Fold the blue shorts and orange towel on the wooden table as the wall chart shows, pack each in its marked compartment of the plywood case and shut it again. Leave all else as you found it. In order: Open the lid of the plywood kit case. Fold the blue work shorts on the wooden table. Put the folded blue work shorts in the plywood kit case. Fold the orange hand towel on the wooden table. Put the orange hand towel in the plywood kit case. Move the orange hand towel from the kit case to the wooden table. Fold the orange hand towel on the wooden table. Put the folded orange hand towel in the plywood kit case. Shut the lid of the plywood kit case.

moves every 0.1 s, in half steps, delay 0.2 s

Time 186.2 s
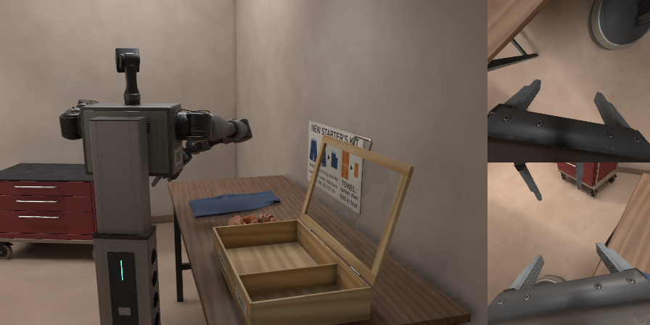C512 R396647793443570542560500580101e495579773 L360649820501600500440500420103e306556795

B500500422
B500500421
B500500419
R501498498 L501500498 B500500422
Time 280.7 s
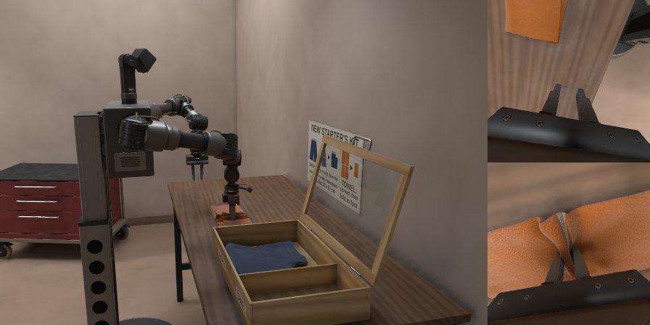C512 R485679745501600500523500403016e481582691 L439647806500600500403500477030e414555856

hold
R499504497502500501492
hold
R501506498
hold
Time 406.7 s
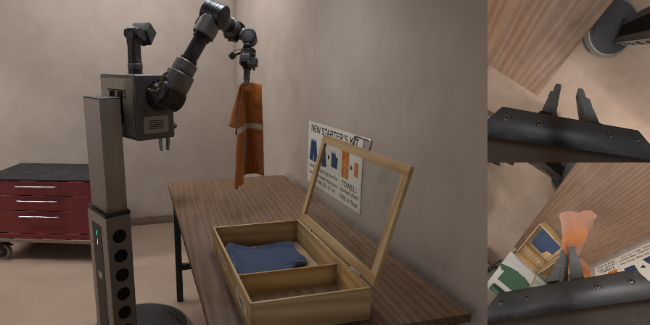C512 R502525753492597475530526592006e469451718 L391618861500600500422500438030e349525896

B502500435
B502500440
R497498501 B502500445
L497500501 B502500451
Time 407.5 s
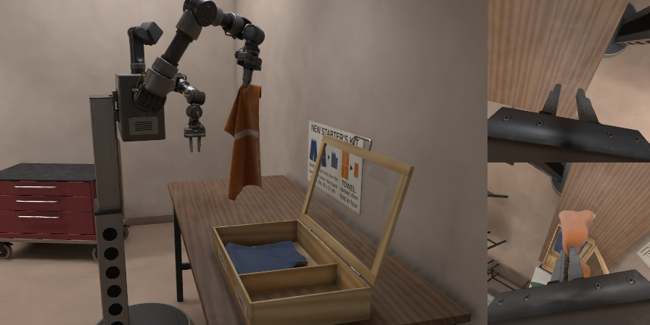C512 R501525707484597479560526576006e458451686 L434618846500600500405500469030e406525894

B501500483
R498498503 L496500502 B500500490
hold
hold
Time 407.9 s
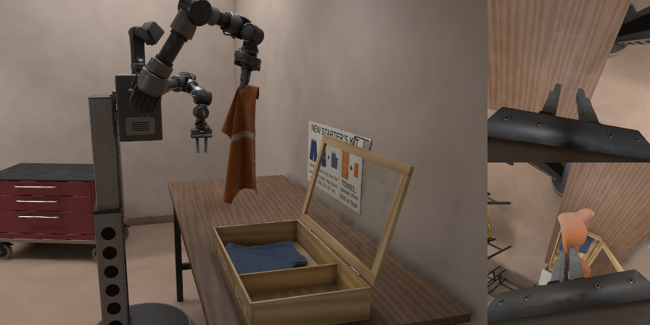C512 R498525697483597480566526571006e454451679 L442618841500600500403500477030e418525891

hold
hold
hold
L501498498
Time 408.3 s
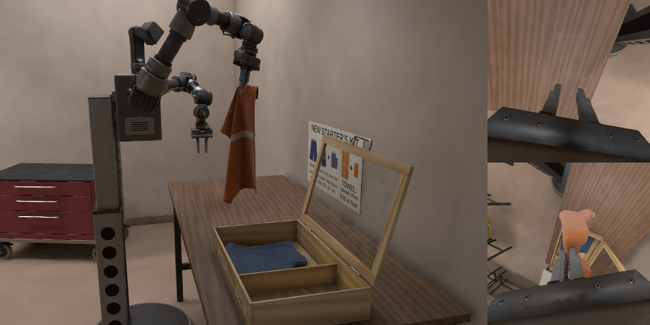C512 R498524697482596480566526570006e453451679 L442618841500600500403500477030e419525891

hold
hold
hold
hold
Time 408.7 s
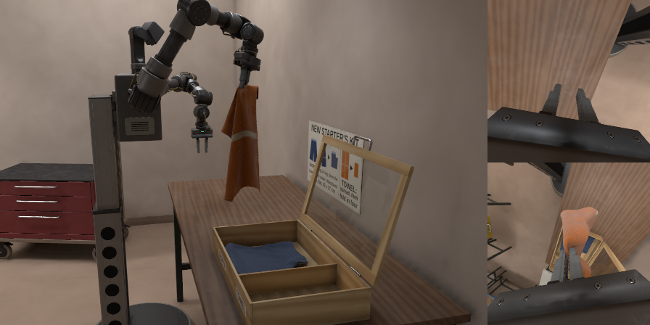C512 R498525697482596480566526570006e453451679 L443618841500600500403500477030e419525891

hold
hold
hold
hold
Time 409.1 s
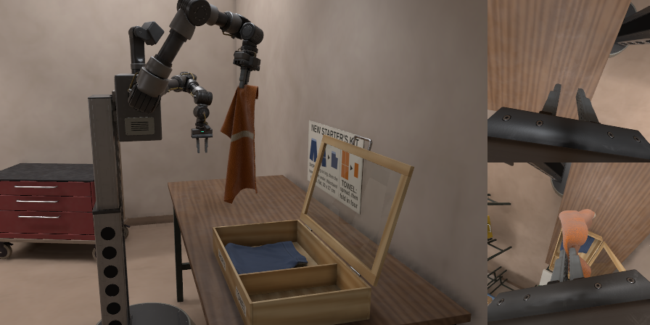C512 R498524697482596480566526570006e453451679 L443618841500600500403500477030e419525891

hold
hold
hold
hold
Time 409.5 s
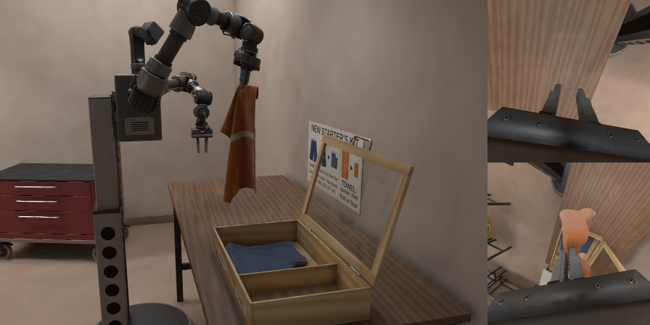C512 R498524697482596480566526570006e453451679 L443618841500600500403500477030e419525891

hold
hold
hold
hold
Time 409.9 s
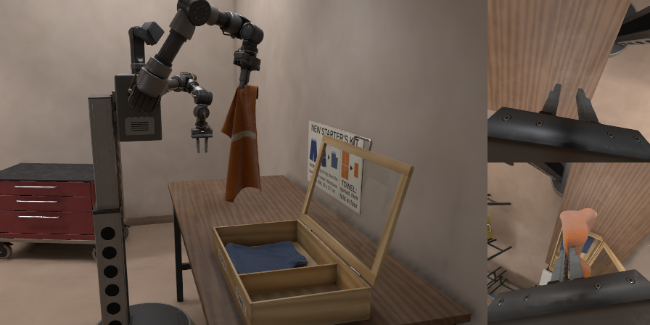C512 R498525697482596480566526570006e453451679 L443618841500600500403500477030e419525891

hold
hold
hold
hold
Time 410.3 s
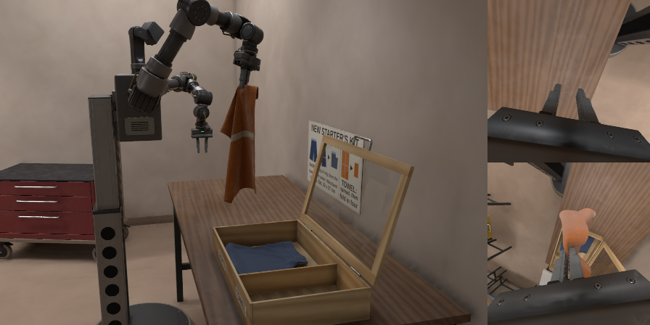C512 R498525697482596480566526570006e453451679 L443618841500600500403500477030e419525891

hold
hold
hold
hold
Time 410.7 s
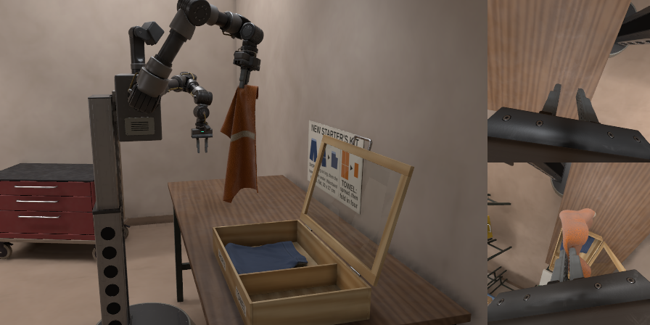C512 R498525697482596480566526570006e453451679 L443618841500600500403500477030e419525891

hold
hold
hold
hold
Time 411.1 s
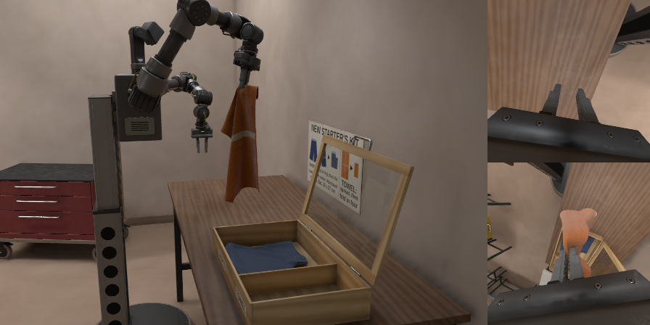C512 R498525697482596480566526570006e453451679 L443618841500600500403500477030e419525891

hold
hold
hold
hold
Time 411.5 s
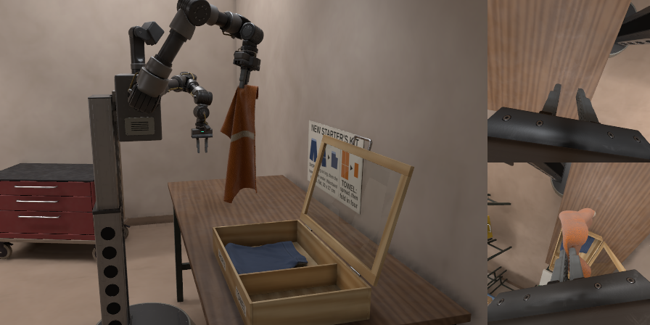C512 R498525697482596480566526570006e453451679 L443618841500600500403500477030e419525891

hold
hold
hold
hold
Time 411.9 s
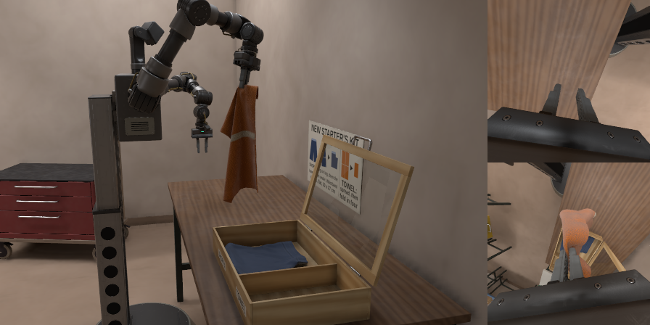C512 R498525697482596480566526570006e453451679 L443618841500600500403500477030e419525891

hold
hold
hold
hold
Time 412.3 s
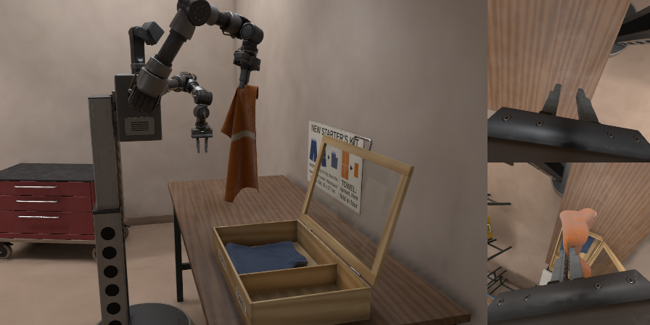C512 R498525697482596480566526570006e453451679 L443618841500600500403500477030e419525891

hold
hold
hold
hold
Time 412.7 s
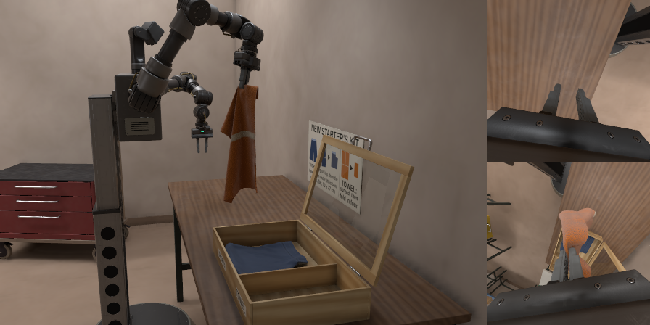C512 R498525697482596480566526570006e453451679 L443618841500600500403500477030e419525891

hold
hold
hold
hold
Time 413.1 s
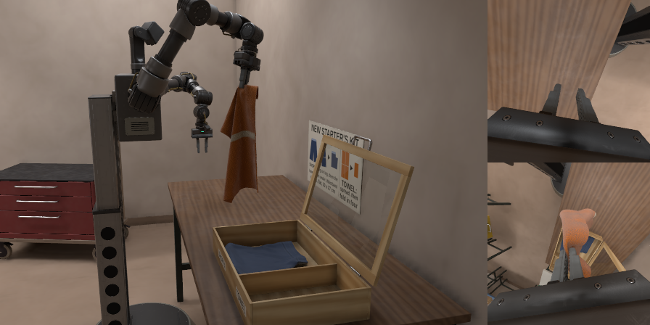C512 R498525697482596480566526570006e453451679 L443618841500600500403500477030e419525891

hold
hold
hold
hold
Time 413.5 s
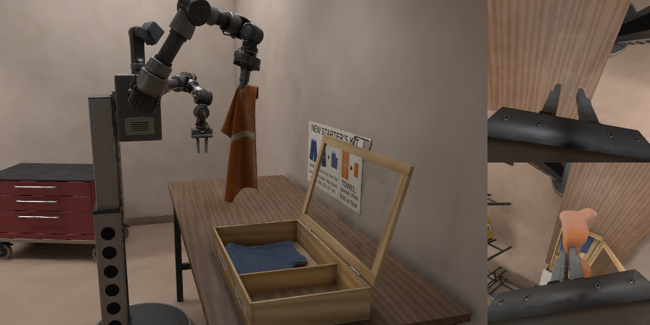C512 R498525697482596480566526570006e453451679 L443618841500600500403500477030e419525891

hold
hold
hold
hold
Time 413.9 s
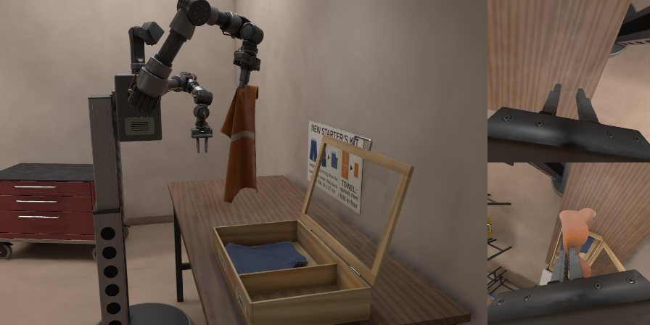C512 R498525697482596480566526570006e453451679 L443618841500600500403500477030e419525891

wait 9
R500500500
R500508500e500510500 L500510500e500510500
R500524500e500524500 L500524500e500524500
R500540500e501538498 L500540500e500540500
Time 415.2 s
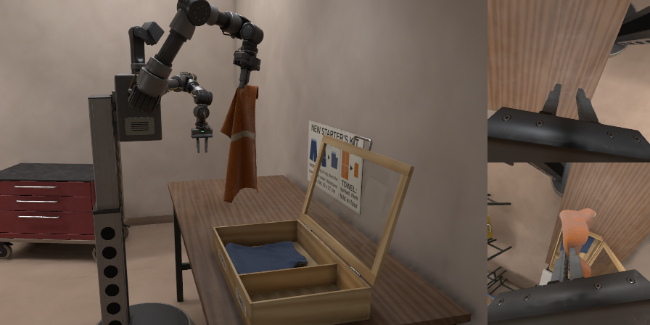C512 R498525697482596480566526570006e453451679 L443618841500600500403500477030e419525891

R500552500e505546493 L500550500e500548500
R500554500e506548492 L500556500e503552499
R498550499e502546494 L498550499e500548500
R498542499e498544499 L498542499e500544500
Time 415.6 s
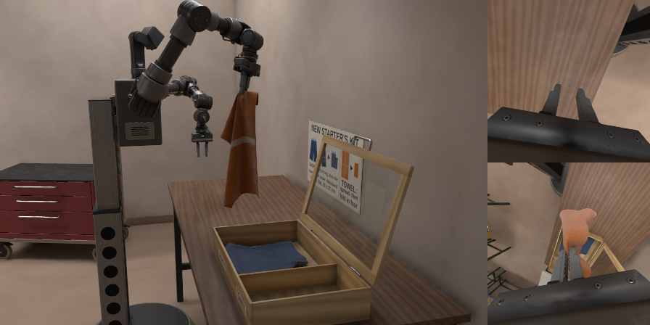C512 R498532697482596480566526570006e454458679 L443625841500600500403500477030e419532891

R498542499e499544502 L500542500e500544500
R500542500e499544502 L500544500e500546500
R500542500e499544502 L500542500e500542500
R500544500e499544502 L500544500e500544500
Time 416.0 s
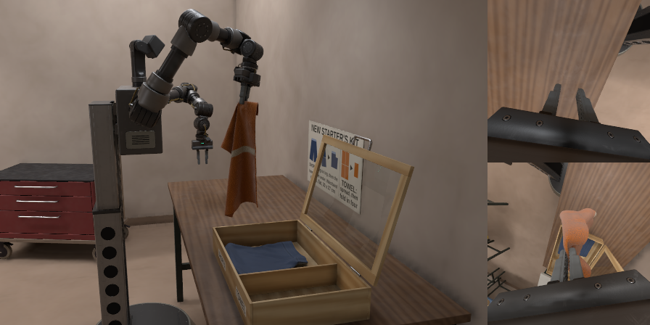C512 R498543697482596481566526570006e454469678 L443636841500600500403500477030e419544891

R500538500e497544505 L500540500e499540502
R500526500e492536512 L498528499e497532501
hold
hold
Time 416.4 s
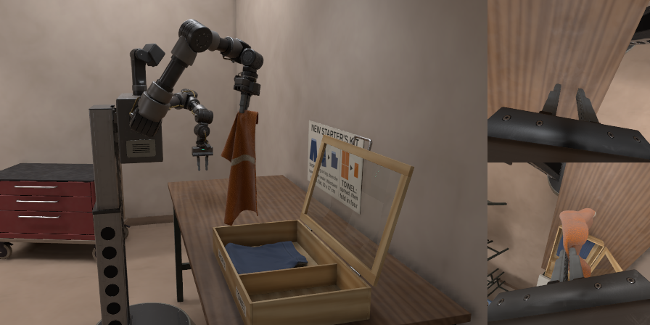C512 R498550697482596480566526570006e454476678 L443644841500600500403500477030e419550891

hold
hold
hold
hold
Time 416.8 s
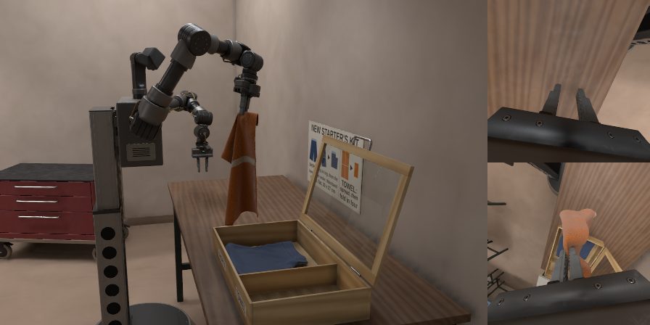C512 R498551697483597480566526570006e453478679 L442645841500600500403500477030e419552891

hold
hold
R498500499
hold
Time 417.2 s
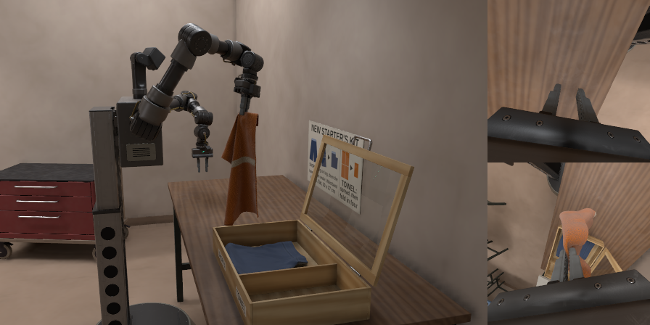C512 R498551697482596480566526570006e453478679 L443645841500600500403500477030e419552891

hold
hold
hold
hold
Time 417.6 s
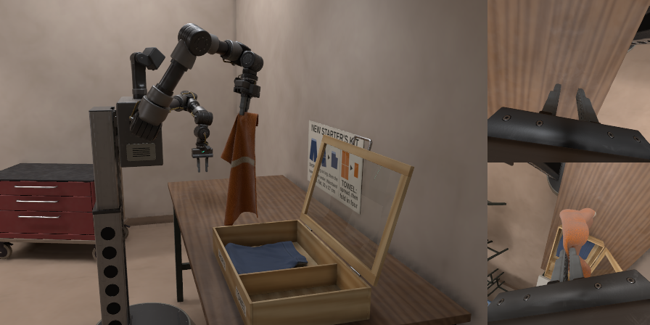C512 R498552697482596480566526570006e453478679 L442645841500600500403500477030e419552891

hold
hold
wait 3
R483498503499502502500
R467498506498502503500e478488497
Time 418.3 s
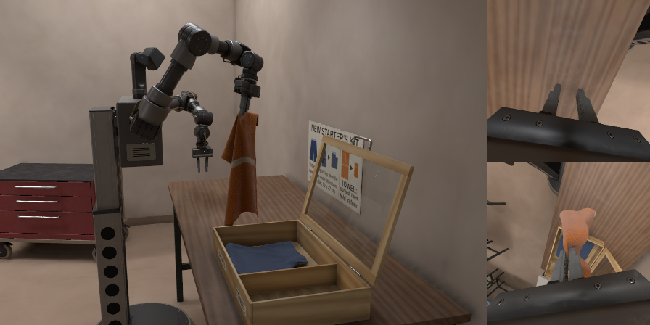C512 R498552697482596480566526570006e453478679 L443645841500600500403500477030e419552891

R444498510497504505500e463480497
R426498512494506505500e460478492
R418496514493508507500
R418498514494508508500
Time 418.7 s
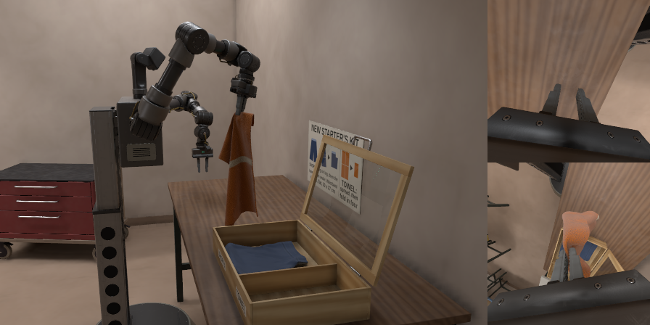C512 R492551698480596479566529569006e449476679 L443645841500600500403500477030e419552891

R422498514494506508500
R422498514494506508500
R419498515494508508500
R419498515494508508500
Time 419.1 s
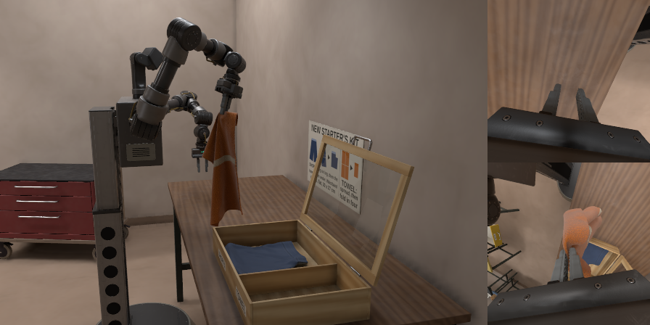C512 R476551701475594476568534565006e444473674 L442645841500600500403500477030e419552891

R429508514497506508500
R444522515498504506500
R473544515503504499500
R497560518506502495500 L503500499
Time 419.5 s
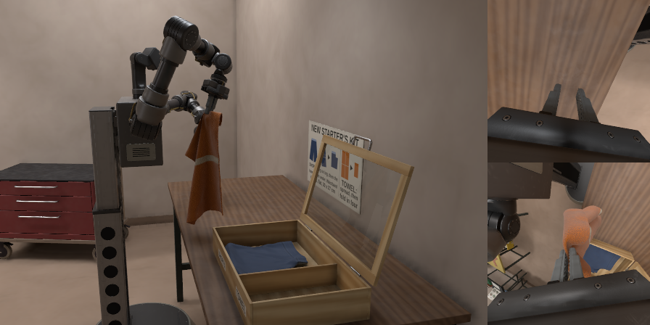C512 R460551704470592473569540560006e443473669 L442645841500600500403500477030e419552891

R516564530511502491500
R525560544512502489500
R527554555512500486500
R530552559512500486500
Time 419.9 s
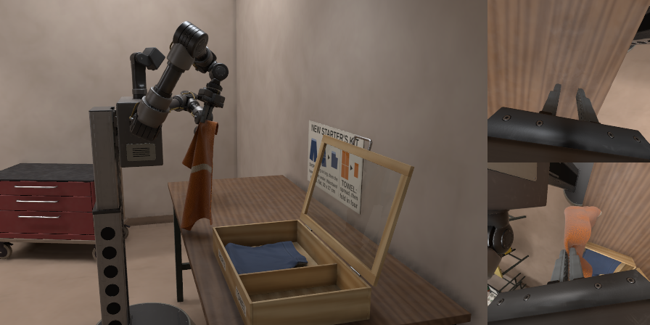C512 R459563709474594477571535561006e456481663 L443645841500600500403500477030e419552891

R531550560512500486500
R532552559512500486500
R531552553511500488500
R531554553511500488500
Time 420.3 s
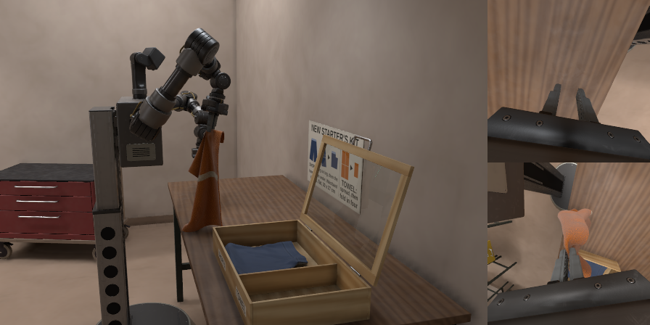C512 R464573719481597483574525563006e462485668 L442645841500600500403500477030e419552891

R528556551510500490500
R526560550508500491500
R527562548508500491500
R527562548508500491500
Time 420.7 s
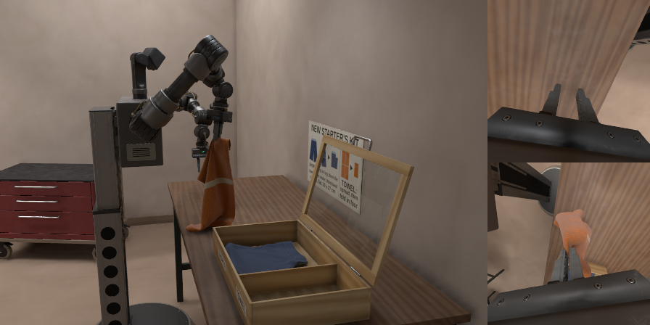C512 R470583730488599490575516564006e469491676 L443645841500600500403500477030e419552891

R529560547507500490500
R527560545507500490500
R526560547507500490500e523536548
R526558547508500491500e521536544
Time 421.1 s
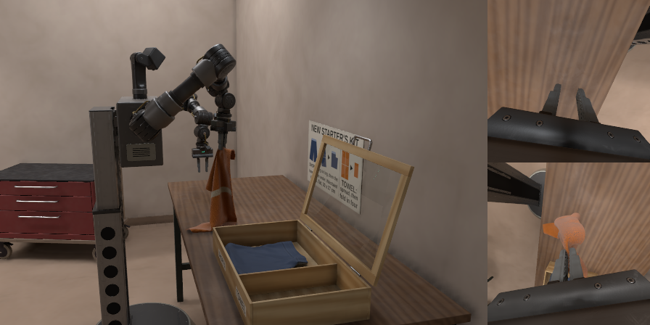C512 R475596739493600494576509565006e476499685 L443645841500600500403500477030e419552891

R526558547508500491500e520538541
R526560547508500491500
R526562547507500490500
R526560547507500490500
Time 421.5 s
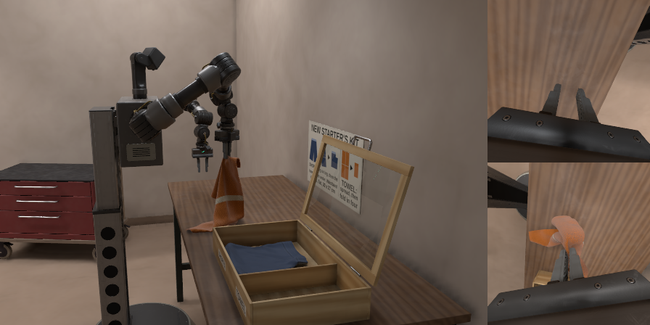C512 R480608749499600499576502565006e481506695 L443645841500600500403500477030e419552891

R526560547508500491500
R526558547508500491500
R526558547507500493500
R527558548506500492500
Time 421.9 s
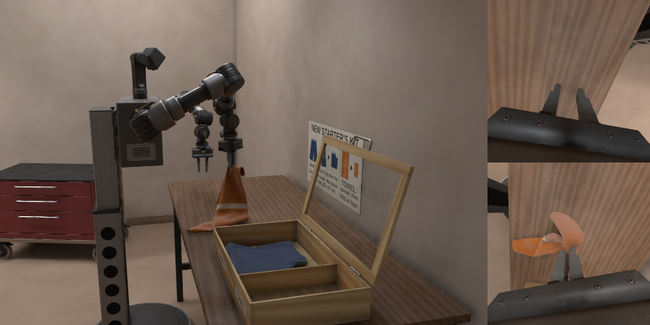C512 R485620758504600504576494565006e485516704 L443645841500600500403500477030e419552891

R527558548506500492500
R527556548506500492500
R527556548507500493500
R526556550507500493500
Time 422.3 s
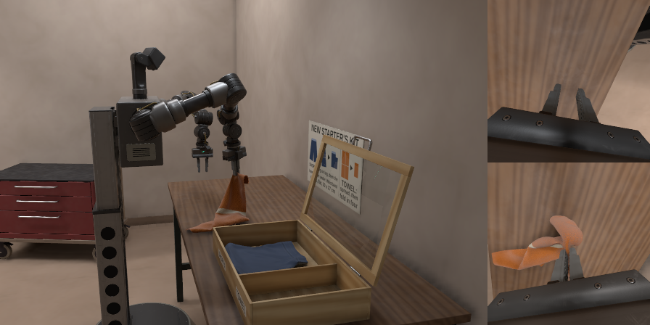C512 R491632768509599508576488564006e486527712 L443645841500600500403500477030e419552891

R527558548507500493500e502562533
R526556547505500493500e502570528
R525556549505500493500e502578526
R526556550506500492500e501586520
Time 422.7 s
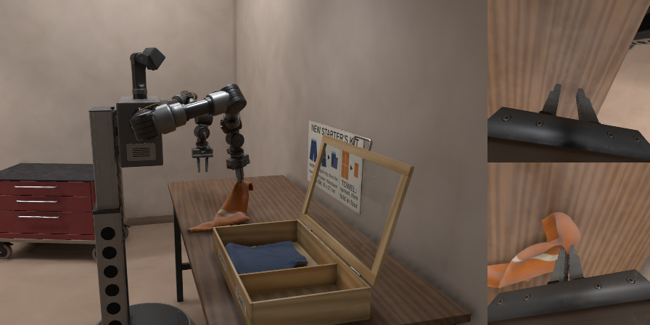C512 R496644778513598512575482564006e487538720 L443645841500600500403500477030e419552891

R526558550507500493500e498590520 Le499500502
R527558548506500492500e491594523
R529558547505500493500e482586529
R523560545e473580535
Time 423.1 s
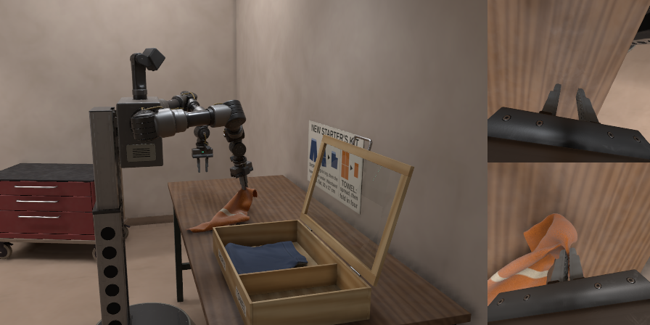C512 R502657789517597515574477563006e486560726 L443645841500600500403500477030e419552891

R509554536500500500500e469566537
R489552526498500503500e468554536
R462546510494500508500e473542528
R442540499490500510500e476540517
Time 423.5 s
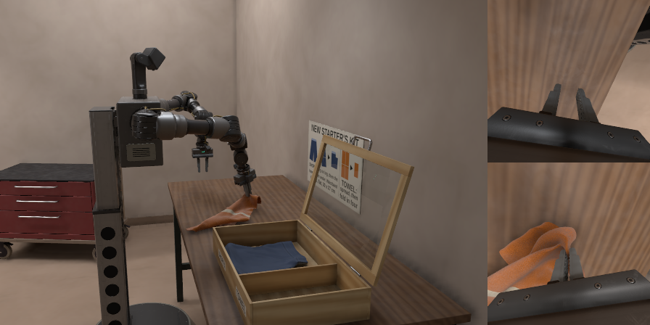C512 R505667796519597516574475563006e482571732 L443645841500600500403500477030e419552891

R445528491490500510500e484532509
R457522492493500510500e489520509
R476512496e494508505
hold
